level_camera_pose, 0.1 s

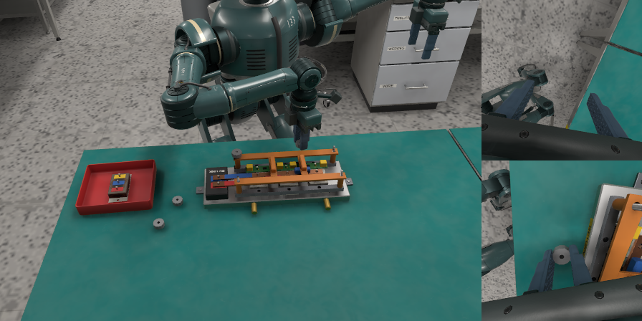R 132 723 873, 0 100 0, 38 0 -92, 23. L 484 573 1095, -3 100 -1, 11 -1 -99, 80. Base. Camera 780, -3 67 74, 100 4 0
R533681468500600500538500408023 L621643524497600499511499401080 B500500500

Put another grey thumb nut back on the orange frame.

R536671463500600500561500421014
